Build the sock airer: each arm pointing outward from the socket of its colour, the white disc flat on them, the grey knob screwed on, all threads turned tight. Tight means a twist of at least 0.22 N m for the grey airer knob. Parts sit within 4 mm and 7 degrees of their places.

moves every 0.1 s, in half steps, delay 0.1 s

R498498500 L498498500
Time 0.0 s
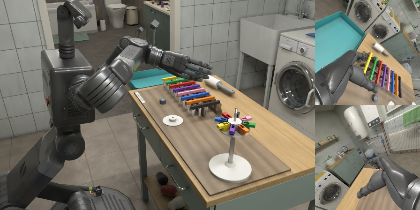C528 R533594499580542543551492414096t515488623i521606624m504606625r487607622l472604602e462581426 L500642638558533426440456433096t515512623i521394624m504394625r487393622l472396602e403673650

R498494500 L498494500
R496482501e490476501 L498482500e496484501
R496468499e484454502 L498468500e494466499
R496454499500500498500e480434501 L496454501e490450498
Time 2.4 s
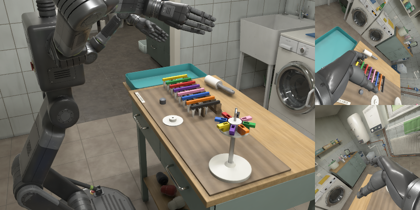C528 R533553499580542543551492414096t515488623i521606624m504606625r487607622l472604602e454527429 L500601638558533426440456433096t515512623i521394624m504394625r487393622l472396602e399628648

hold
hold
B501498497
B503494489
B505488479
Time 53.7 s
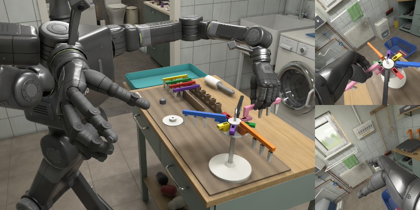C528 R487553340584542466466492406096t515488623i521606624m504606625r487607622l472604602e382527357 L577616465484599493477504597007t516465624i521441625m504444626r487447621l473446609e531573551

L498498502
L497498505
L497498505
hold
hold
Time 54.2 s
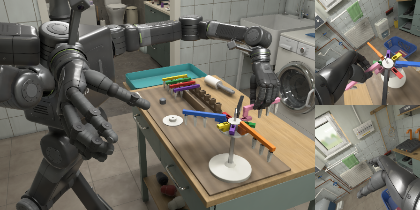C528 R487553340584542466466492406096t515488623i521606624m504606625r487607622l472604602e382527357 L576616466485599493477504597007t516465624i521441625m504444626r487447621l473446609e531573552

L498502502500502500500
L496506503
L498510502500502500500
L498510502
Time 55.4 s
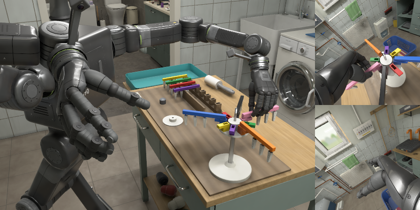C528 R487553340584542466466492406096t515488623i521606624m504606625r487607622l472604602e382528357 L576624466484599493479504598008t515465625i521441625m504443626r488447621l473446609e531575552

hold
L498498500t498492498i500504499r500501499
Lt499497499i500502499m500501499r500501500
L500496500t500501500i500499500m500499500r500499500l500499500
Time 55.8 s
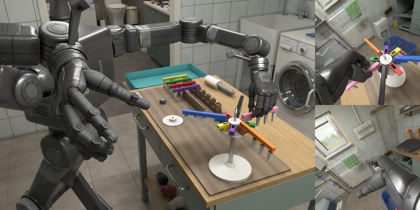C528 R487553340584542466466492406096t515488623i521606624m504606625r487607622l472604602e382528357 L576624466484599493478504598008t515465625i521441625m504443626r488446621l473446609e531575552

Lt500501500i500499500m500498500r500499500l500498500
Lt500502500i500498500m500498500r500498500l500497500
L498494500t500502500i500497500m500497500r500497500l500497500
L498484500t500506500i500494500m500493500r500492500l500493500
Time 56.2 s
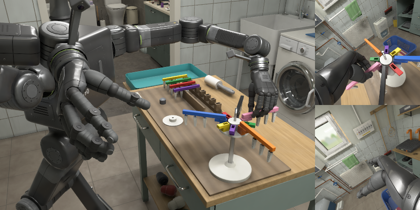C528 R487553340584542466466492406096t515488623i521606624m504606625r487607622l472604602e382528357 L576624466484599493478503598012t516467625i521439625m504441626r488445622l473443609e531575552

L498470502t500508500i500492500m500490500r500492499l500491500
L496446511500500498500i500495500r500491500
L492428527501500494500t500503499i500498500r500492500l500492500
L480444568504498485500l500494500
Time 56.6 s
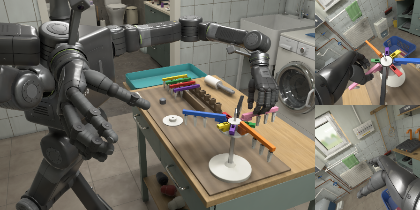C528 R487553340584542466466492406096t515488623i521606624m504606625r487607622l472604602e382528357 L576616467485599493478504598028t515475625i521431625m504432626r488435621l473434609e530572555

L468478608507498477500e438488602
L459504634508496471500e417498620
L458512636506496471500m500501499
L458516636508498471500
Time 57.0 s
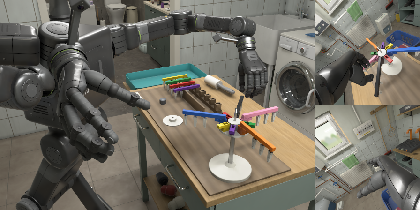C528 R487553340584542466466492406096t515488623i521606624m504606625r487607622l472604602e382527357 L571613488502600497477503597028t516475624i521432625m504431626r488431621l472429609e515571576

L459514634508498473500
L459518632508498474500
L461522629507498477500
L461528631507496479500
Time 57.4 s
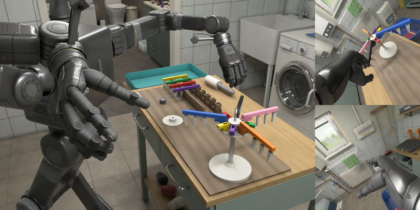C528 R487553340584542466466492406096t515488623i521606624m504606625r487607622l472604602e382527357 L563616515521598502476503597028t516475624i521432625m504432625r488431621l472429609e492575593

L463530631505496481500
Re500500498 L465534631506496485500e379516532
L465538629506498487500
L467544628505498491500
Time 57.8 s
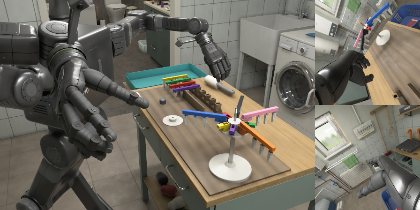C528 R487553341584542466466492406096t515488623i521606624m504606625r487607622l472604602e382527357 L556622541533594506474503596028t516475624i521432625m504432625r488431621l472429609e467578600

L468546626505498493500
L470548626503496495500
L468550624504496497500e439524497
L468552624e453528495
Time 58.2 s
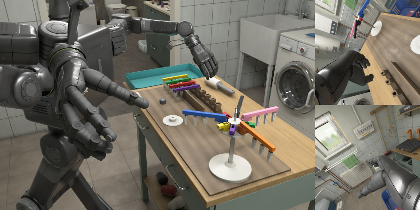C528 R487553341584542466466492406096t515488623i521606624m504606625r487607622l472604602e383527357 L550631567538592509472503596028t516475624i521432625m504432625r488431621l472429609e452581601

L468554622504498499500e463530493
L470552622504498497500e475528494
L469556618504496499500
L476560597504498499500
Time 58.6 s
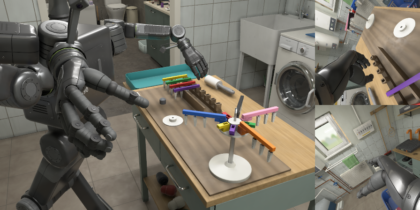C528 R487553341584542466466492406096t515488623i521606624m504606625r487607622l472604602e383527357 L543642592539592510471502596028t516475624i521432625m504432625r488431621l472429609e446587600

L484562567504498499500
L493552533
L498534510
L502514498
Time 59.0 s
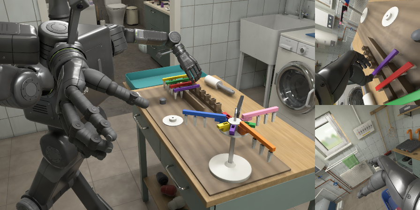C528 R487553341584542466466492406096t515488623i521606624m504606625r487607622l472604602e383527357 L540654604539591512469500595028t516475624i521432625m504432625r488431621l472429609e447591599

hold
hold
L500498498
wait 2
L501498496
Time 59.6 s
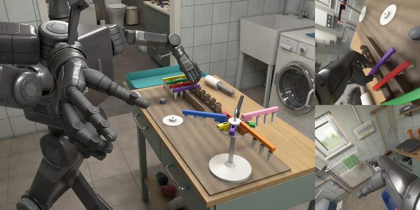C528 R487553341584542466466492406096t515488623i521606624m504606625r487607622l472604602e383527357 L540655604539591513469500595028t516475624i521432625m504432625r488431621l472429609e447591599

L503498493
hold
hold
hold
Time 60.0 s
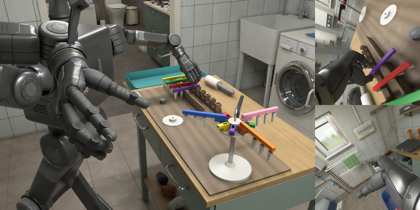C528 R487553341584542466466492406096t515488623i521606624m504606625r487607622l472604602e383527357 L540655604539591513469500595028t516475624i521432625m504432625r488431621l472429609e447591599

L506498499
L508500501t499499500i500502500m500502500r500502500l500503500
L508512501t499496500i500504500m500504500r500504500l500504500
L504522499i500504500l500505500
L502526498i500504500m500504500r500504500l500505500
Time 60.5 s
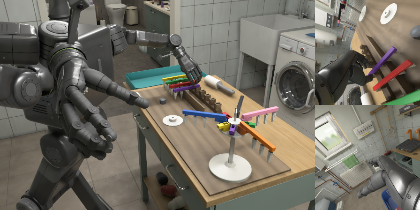C528 R487553341584542466466492406096t515488623i521606624m504606625r487607622l472604602e383527357 L541657604539591512469500595023t515473624i521434625m504435625r488434621l472432609e449592599

L500524498t500497500i500504500m500504500r500504500l500505500
L500516498t500497500i500505500m500504500r500504500l500505500
L500508498t500497500i500505500m500504500r500504500l500505500
Lt500497500i500505500m500504500r500504500l500505500
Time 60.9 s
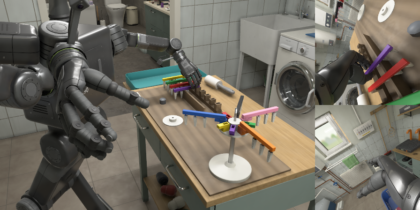C528 R487553341584542466466492406096t515488623i521606624m504606625r487607622l472604602e383527357 L541661604539591513469500595015t515469624i521439625m504439625r488438621l472439609e449594599

Lt500497500i500505500m500504500r500504500l500505500
Lt500497500i500499500m500504500r500504500l500505500
L502498498t500499500i500501499m500499500r500506500
Lt501495499i500504499m500500499
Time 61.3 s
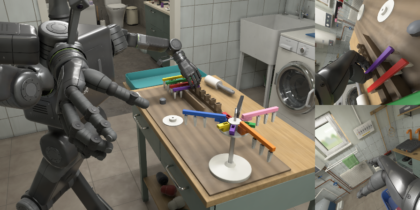C528 R487553341584542466466492406096t515488623i521606624m504606625r487607622l472604602e383527357 L541661604539591513469500595010t515467624i521442626m504443625r488443621l472445609e449594599

L502498498t501491497i500506498m500501499
L502492498t501489497i499506498m500503499
L502482498i499507498m500504499r500501500
L502464498
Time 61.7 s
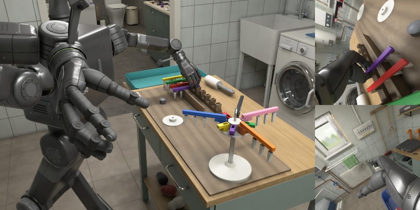C528 R487553341584542466466492406096t515488623i521606624m504606625r487607622l472604602e383527357 L541661604539591513469500595008t515465624i521443625m504442625r488447621l472446609e449593599

L500444498
L499428496
L500422498
L502432498
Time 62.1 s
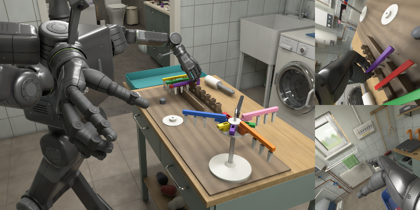C528 R487553341584542466466492406096t515488623i521606624m504606625r487607622l472604602e383527357 L541650604539591513469500595008t515466624i521443626m504443625r488447622l472446609e447589600

L502452498
L501474496
hold
L502496498
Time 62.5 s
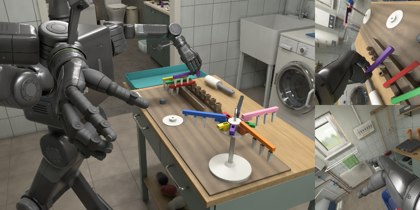C528 R487553341584542466466492406096t515488623i521606624m504606625r487607622l472604602e383527357 L541642604539591513469500595008t515466624i521443626m504443625r488447622l472446609e446587600

hold
hold
L503490479498498500500
L504480459496496501500
L507466424494492499500
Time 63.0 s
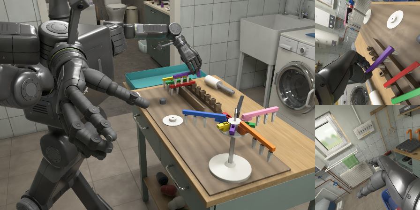C528 R487553341584542466466492406096t515488623i521606624m504606625r487607622l472604602e383527357 L541641602539591512469501595008t515466624i521443626m504443625r488447622l472446609e445586600

L509452396490486500500
L510442375488484498500
L511440369488484498500
L512442365488482500500
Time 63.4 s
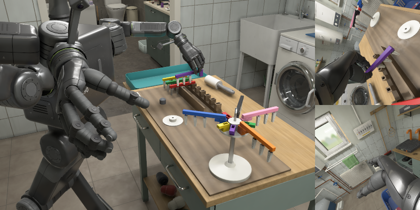C528 R487553341584542466466492406096t515488623i521606624m504606625r487607622l472604602e383527357 L543631582538592510460507591008t515466624i521443626m504443625r488447622l472446609e441582600

L512444363488482500500
L512446365488482500500e527460504
L512446363490482501500e543460506
L512448363490480501500e561468505
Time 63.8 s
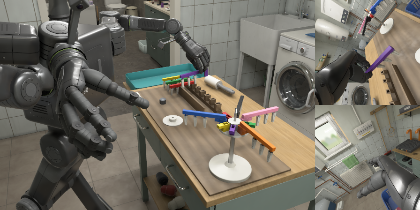C528 R487553340584542466466492406096t515488623i521606624m504606625r487607622l472604602e383527357 L545621556537592508449513585008t515466624i521443626m504443625r488447622l472446609e446573601

L511450361490480501500e580480504
L513454358490480503500e609502500
L513458360492478503500
L515458358494478503500
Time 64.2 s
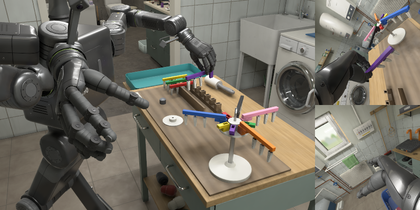C528 R487553340584542466466492406096t515488623i521606624m504606625r487607622l472604602e383527357 L546611528535593508439516577008t515466624i521443626m504443625r488447622l472446609e468572600

L515464360496476503500
L515466358499476504500
L513470355501476504500
Re498502500 L512476353505476505500e689500344
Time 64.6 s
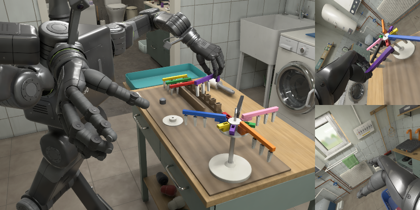C528 R487553341584542466466492406096t515488623i521606624m504606625r487607622l472604602e383527357 L549605501531594512427516566008t515466624i521443626m504443625r488447622l472446609e506574584

L512482353507476507500e663488322
L512486351509476507500e630482304
L510488349509476507500t500490497r500501499e597478299
L510488351511478504500e565468302
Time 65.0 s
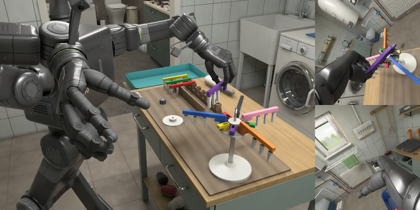C528 R487553340584542466466492406096t515488623i521606624m504606625r487607622l472604602e383527357 L551601472524595521416510554008t515466624i521443626m504443625r488447622l472446609e533571548

L509494357511478504500e534440321
L506518380509482503500e513448355
L505544410506486501500e501478389
L503564451
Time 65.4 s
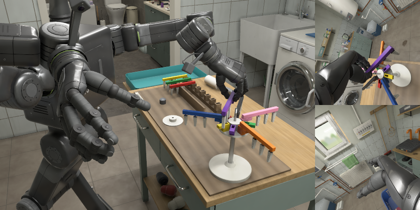C528 R487553339584542466466493406096t515488623i521606624m504606625r487607622l472604602e383527357 L553603446517594531409503541008t515466624i521443626m504443625r488448621l472446609e537563518

L502570484500498500500
L500558502
L499538504r500499500
L498518502
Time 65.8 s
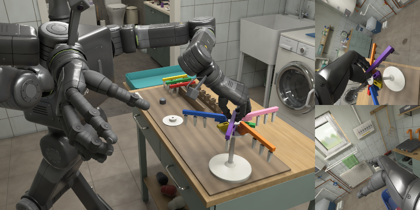C528 R487553340584542466466492406096t515488623i521606624m504606625r487607622l472604602e383527357 L554615442517593532408503539008t515466624i521443626m504443625r488448621l472446609e538569515

hold
hold
hold
hold
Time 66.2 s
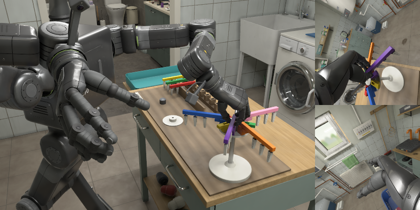C528 R487553340584542466466492406096t515488623i521606624m504606625r487607622l472604602e382527357 L553617442517593532408503540008t515466624i521443626m504443625r488447621l472446609e538570514

hold
hold
L499498506
L499498508
